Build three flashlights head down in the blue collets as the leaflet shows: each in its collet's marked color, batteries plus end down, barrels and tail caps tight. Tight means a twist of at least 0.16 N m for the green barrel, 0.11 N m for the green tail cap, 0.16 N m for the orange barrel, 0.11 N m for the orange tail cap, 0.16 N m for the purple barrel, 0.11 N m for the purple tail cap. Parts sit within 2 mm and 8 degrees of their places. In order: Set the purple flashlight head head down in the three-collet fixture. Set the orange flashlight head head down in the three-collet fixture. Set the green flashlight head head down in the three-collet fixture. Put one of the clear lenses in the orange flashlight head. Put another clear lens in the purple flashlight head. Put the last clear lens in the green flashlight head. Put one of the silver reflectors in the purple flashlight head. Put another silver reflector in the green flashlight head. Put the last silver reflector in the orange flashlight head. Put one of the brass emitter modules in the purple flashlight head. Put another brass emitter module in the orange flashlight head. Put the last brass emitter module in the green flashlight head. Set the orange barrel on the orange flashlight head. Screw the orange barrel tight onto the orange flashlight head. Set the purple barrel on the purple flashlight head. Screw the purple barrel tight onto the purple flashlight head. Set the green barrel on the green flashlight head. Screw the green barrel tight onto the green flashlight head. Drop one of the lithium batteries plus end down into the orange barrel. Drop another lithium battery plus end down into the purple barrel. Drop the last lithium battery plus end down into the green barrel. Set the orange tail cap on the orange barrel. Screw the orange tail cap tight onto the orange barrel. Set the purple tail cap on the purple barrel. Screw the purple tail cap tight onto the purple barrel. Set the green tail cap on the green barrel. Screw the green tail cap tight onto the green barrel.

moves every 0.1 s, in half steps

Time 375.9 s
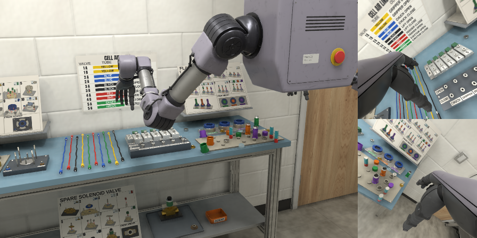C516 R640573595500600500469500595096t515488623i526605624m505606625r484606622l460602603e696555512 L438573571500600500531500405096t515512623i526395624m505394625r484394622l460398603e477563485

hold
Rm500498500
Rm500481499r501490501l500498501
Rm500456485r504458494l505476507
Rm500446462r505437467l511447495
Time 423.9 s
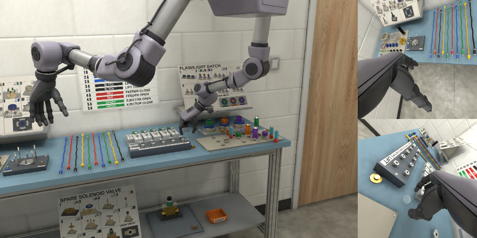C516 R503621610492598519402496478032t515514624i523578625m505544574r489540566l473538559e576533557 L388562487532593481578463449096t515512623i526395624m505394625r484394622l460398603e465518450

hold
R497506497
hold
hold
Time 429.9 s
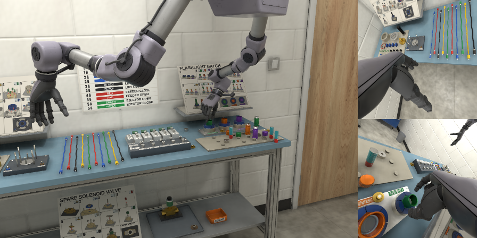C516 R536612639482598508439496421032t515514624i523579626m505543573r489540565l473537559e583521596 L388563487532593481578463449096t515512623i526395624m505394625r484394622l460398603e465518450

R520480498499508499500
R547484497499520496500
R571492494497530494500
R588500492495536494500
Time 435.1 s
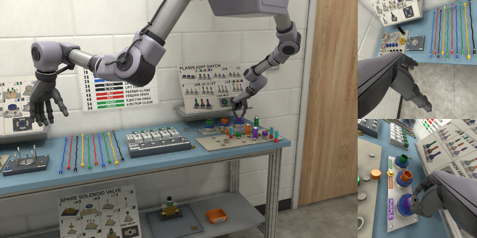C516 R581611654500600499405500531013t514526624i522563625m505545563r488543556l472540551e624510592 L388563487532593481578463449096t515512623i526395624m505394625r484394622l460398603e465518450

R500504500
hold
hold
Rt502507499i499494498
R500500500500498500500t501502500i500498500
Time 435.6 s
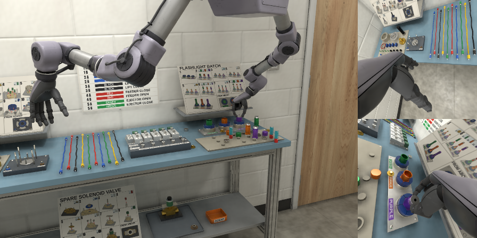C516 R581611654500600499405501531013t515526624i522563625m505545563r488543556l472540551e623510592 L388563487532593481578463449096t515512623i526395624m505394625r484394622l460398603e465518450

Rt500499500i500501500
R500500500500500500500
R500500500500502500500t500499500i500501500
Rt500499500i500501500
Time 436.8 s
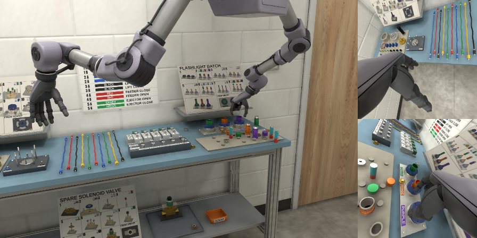C516 R577608640501600499402501522032t515514624i523578626m505544573r489540565l473538559e633508584 L388563487532593481578463449096t515512623i526395624m505394625r484394622l460398603e465518450

R465500395500478500500
R461502394500478500500
R457502398500476500500
R453504399499474501500
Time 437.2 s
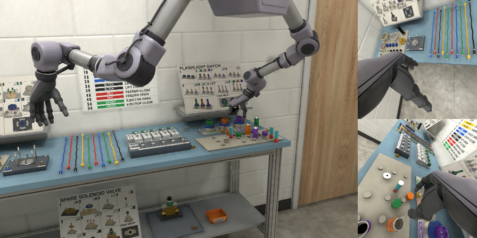C516 R570609618501600500400501506032t515514624i523578626m505544574r489540566l473538559e636511571 L388563487532593481578463449096t515512623i526395624m505394625r484394622l460398603e465518450

R447512405500474503500
R444526410499474501500
R439540420500474500500
R443548436500474500500
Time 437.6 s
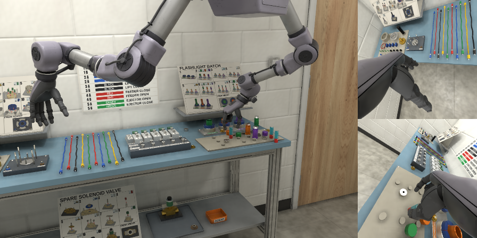C516 R558614600501600500401501488032t515514624i523578626m505544574r489540566l473538559e627520557 L388563487532593481578463449096t515512623i526395624m505394625r484394622l460398603e465518450

R459544459500482500500
R477536478500490500500
R492518491
R497506497
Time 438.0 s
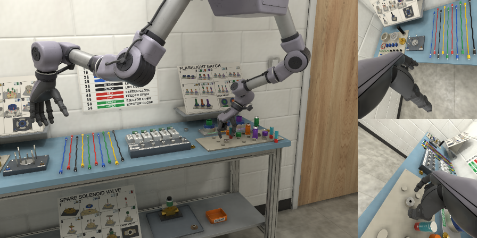C516 R552621594500600500402500479032t515514624i523578626m505544574r489540566l473538559e618525553 L388563487532593481578463449096t515512623i526395624m505394625r484394622l460398603e465518450

hold
hold
R503510500t500504500i500497500
R503522500t500505500i500495500
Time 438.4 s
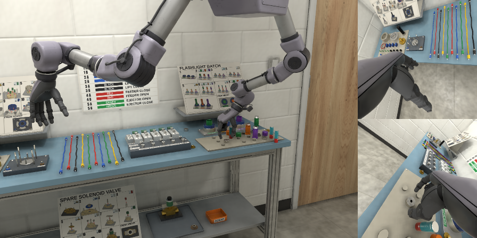C516 R553622594501600500402501479030t515516624i523577626m505544574r489540566l473538559e618525553 L388563487532593481578463449096t515512623i526395624m505394625r484394622l460398603e465518450

R503528500t500505500
R500524500t500504500i500495500
R500514500t500504500i500495500
Rt500504500i500495500
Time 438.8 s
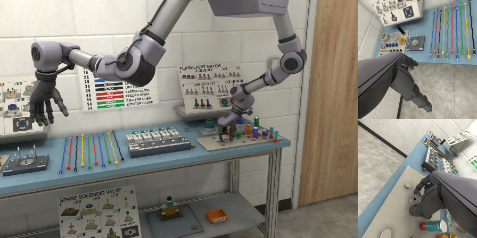C516 R553626594501600500402501479021t515521624i523570626m505544574r489540566l473538559e615527554 L388563487532593481578463449096t515512623i526395624m505394625r484394622l460398603e465518450

R500500500t500504500i500495500
Rt500504500i500495500
Rt500504500i500495500
Rt500504500i500495500
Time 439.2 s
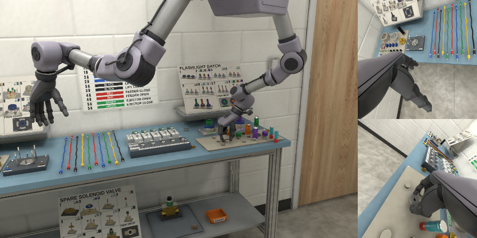C516 R553626594501600500402501479014t515525624i522565626m505544574r489540566l473538559e615527553 L388563487532593481578463449096t515512623i526395624m505394625r484394622l460398603e465518450

Rt499500500i500499500
R500498500t500504499i500495498m500500499r500500499
R498488504499504501500t501509498i500492497m500500497r500500497l500500497
R497472511499508501500
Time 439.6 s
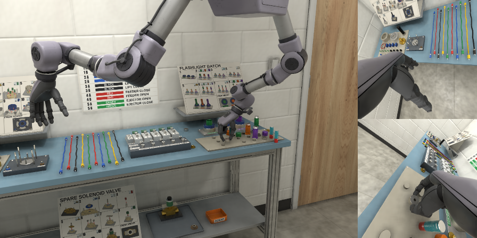C516 R553625594500600500402500481013t515526624i522563625m505544572r489540564l473538557e616526553 L388563487532593481578463449096t515512623i526395624m505394625r484394622l460398603e465518450

R492456524500520500500t501509498i499492498m500500497r500500497
R486446538500530500500m500500497r500500497l500500498
R478448556500536500500m500500497l500500498
R473458571500538500500m500500497r500500497l500500498
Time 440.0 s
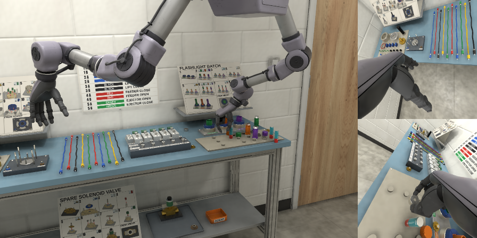C516 R550615603500600499400500502012t514526624i522563625m505544568r489540561l473538555e620524554 L388563487532593481578463449096t515512623i526395624m505394625r484394622l460398603e465518450

R466468587500538500500m500500497l500501498
R464474596501538499500t502508498m500500497r500501497l500501498
R465478601501538499500
R464480599503538500500m500500497r500501498l500501498
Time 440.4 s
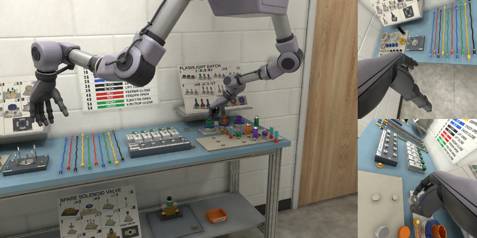C516 R542609623500600499404501529012t515526624i522564625m505544565r488541557l473539552e614526561 L388563487532593481578463449096t515512623i526395624m505394625r484394622l460398603e465518450

R464482599501538501500
R466484589500534500500
R476496566501522499500m500501499r500501499l500501499
R486510538
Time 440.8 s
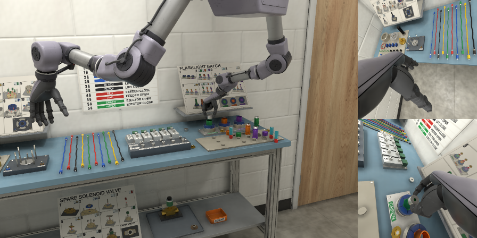C516 R536607639500600499412500547013t515526624i522564625m505545562r488542556l472540551e605528570 L388563487532593481578463449096t515512623i526395624m505394625r484394622l460398603e465518450

R497514514
hold
hold
hold
R500502500
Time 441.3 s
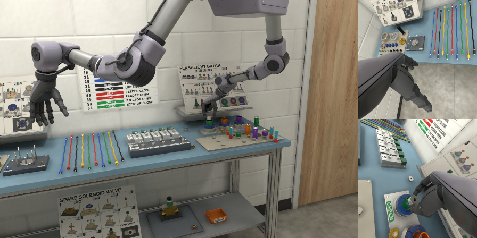C516 R536609640500600500412500547013t515526624i522564625m505545562r488542556l472540550e603528571 L388563487532593481578463449096t515512623i526395624m505394625r484394622l460398603e465518450

R500506500500500503500
R499508499
R500508500
R500510500
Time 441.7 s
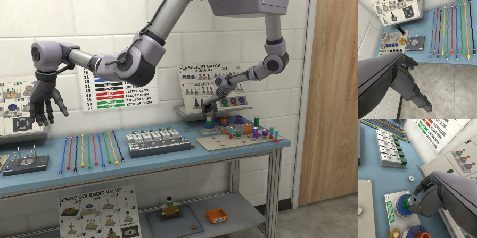C516 R536610640499600500412499547013t515526624i522564625m505545562r488542556l472540550e602528571 L388563487532593481578463449096t515512623i526395624m505394625r484394622l460398603e465518450

R500512500
R499508499
hold
R500502500
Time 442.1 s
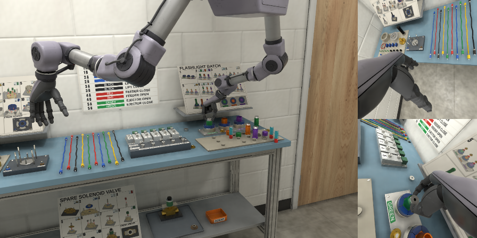C516 R536611640499600500412499547013t515526624i522563625m505545562r488542556l472540550e601529571 L388563487532593481578463449096t515512623i526395624m505394625r484394622l460398603e465518450

hold
Rt502506499i500494498
Rt501502500i500498500
R500502500500498500500t499500500i500501500
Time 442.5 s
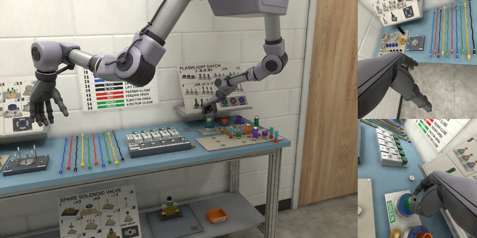C516 R536611640499600500412499547014t515526624i522563625m505545562r488542556l472540550e601529571 L388563487532593481578463449096t515512623i526395624m505394625r484394622l460398603e465518450

Rt499500500
R500500500500500500500t500499500i500501500
R500500500500502500500i500501500
Rt500497500i500503500
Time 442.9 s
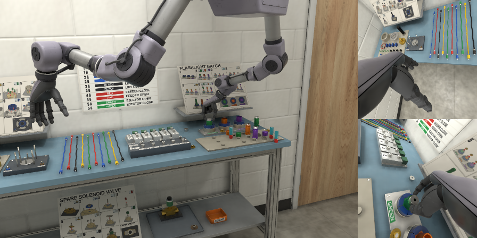C516 R536612640499600500412499547016t515524624i522565626m505545562r488542556l472540550e601529571 L388563487532593481578463449096t515512623i526395624m505394625r484394622l460398603e465518450

Rt500493500i501509500m500499503r500499503l500499502
R500498500t500494500i501509500m500498507r500498506l501498505
R501488499t500497500i500505500m500499508r500498506l501498506
R503474492t501500500m500500506r500499506l500498505
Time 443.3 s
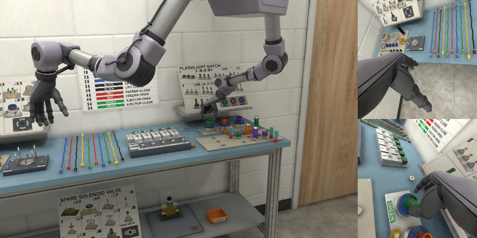C516 R536611640499600500412499547025t515518624i523574626m505543569r489540561l473538555e602528571 L388563487532593481578463449096t515512623i526395624m505394625r484394622l460398603e465518450

R511460471t500501500m500500505r500500504l500499504
R517450448t500501500r500500503
R521446437m500500502
R521444437
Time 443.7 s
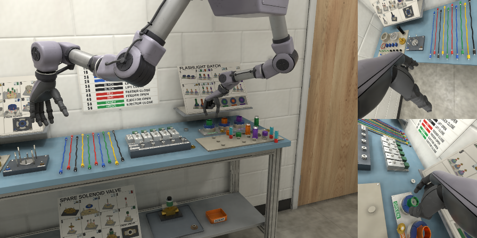C516 R539601631499600500412499547024t515519624i523574626m505543574r489540566l473537559e612527564 L388563487532593481578463449096t515512623i526395624m505394625r484394622l460398603e465518450

R516458450
R511474468
R505488485
hold
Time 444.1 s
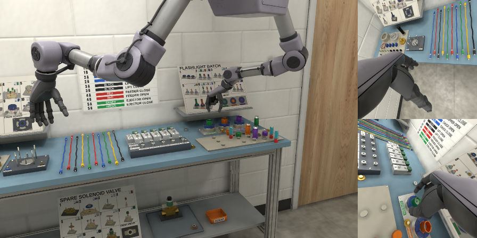C516 R541595624499600500412499547024t515519624i523574626m505543574r489540566l473537559e619524559 L388563487532593481578463449096t515512623i526395624m505394625r484394622l460398603e465518450

R500500500
hold
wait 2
L500502500
L500506500
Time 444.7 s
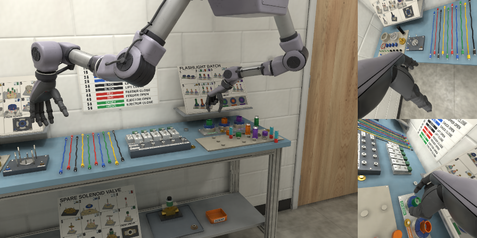C516 R541595624499600500412499547024t515519624i523574626m505543574r489540566l473537559e619524559 L388563487532593481578463449096t515512623i526395624m505394625r484394622l460398603e465518450

R500498500e507510502 L500512500e500512500
Re513516505 L500518500e499522499
Re514522506 L500524500e499528499
Re515522508 L500528500e499530499
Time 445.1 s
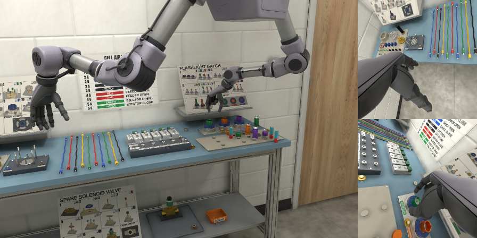C516 R541595624499600500412499547024t515519624i523574626m505543574r489540566l473537559e621527560 L388566487532593481578463449096t515512623i526395624m505394625r484394622l460398603e465522450

Re518526511 L500536500e500536500
Re519528512 L500540500e500540500
Re522528515 L500542500e500542500
Re521528516 L500542500e500542500
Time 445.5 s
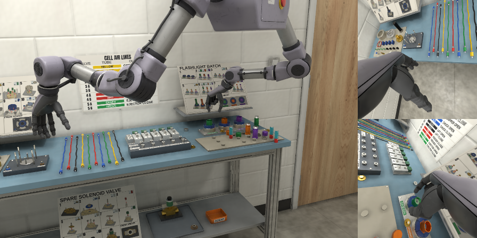C516 R541595623499600500412499547024t515519624i523574626m505543574r489540566l473537559e624532562 L388575487532593481578463449096t515512623i526395624m505394625r484394622l460398603e465530451

R501498501e521528519 L500544500e500544500
Re522526521 L500546500e500544500
Re520524522 L500544500e500542500
R500502500e519524523 L500540500e500542500
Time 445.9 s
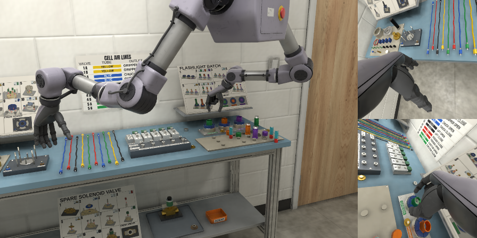C516 R541594624499600500412499547024t515519624i523574626m505543574r489540566l473537559e629538566 L388584487532593481578463449096t515512623i526395624m505394625r484394622l460398603e465538451

Re519522523 L500538500e499540499
Re516518523 L500532500e499536499
Re513514520 L500528500e499528499
Re509510516 L500522500e500522500
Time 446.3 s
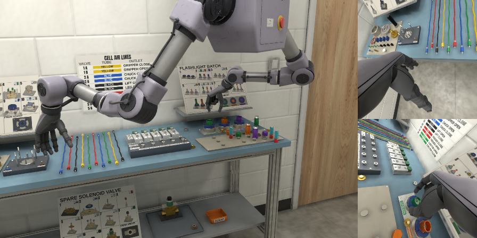C516 R541595624499600500412499547024t515519624i523574626m505543574r489540566l473537559e632542570 L388590487532593481578463449096t515512623i526395624m505394625r484394622l460398603e465546450

L500516500e500516500
R500502500 L500510500
R500502500
hold
hold
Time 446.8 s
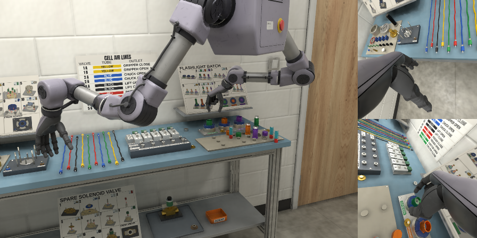C516 R541595624499600500412499547024t515519624i523574626m505543574r489540566l473537559e634542572 L388592487532593481578463449096t515512623i526395624m505394625r484394622l460398603e465548450

hold
R496500501497510500500t500497500i500503500
R492500500493522501500t500495500i500505500
R482502498488540505500
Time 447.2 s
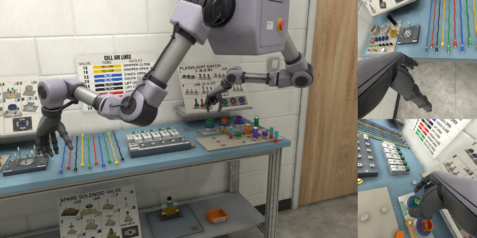C516 R540595624498600498415500553028t515517624i523577626m505543574r489540566l473537559e631544570 L388593487532593481578463449096t515512623i526395624m505394625r484394622l460398603e465548450

R477504499486556508500i500502500
R470508500483568511500
R470514503483570514500
R470520506485570516500
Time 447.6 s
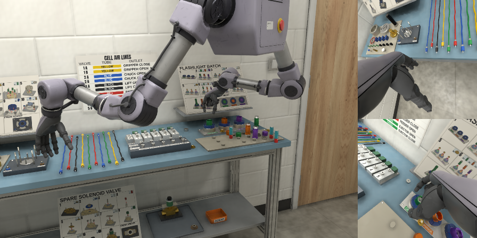C516 R534597624485598488451503587031t515515624i523578626m505543574r489540566l473537559e618555558 L388593487532593481578463449096t515512623i526395624m505394625r484394622l460398603e465548450

R470528509488568517500
R468536513492568518500
R467542517494568520500
R465546519495570521500
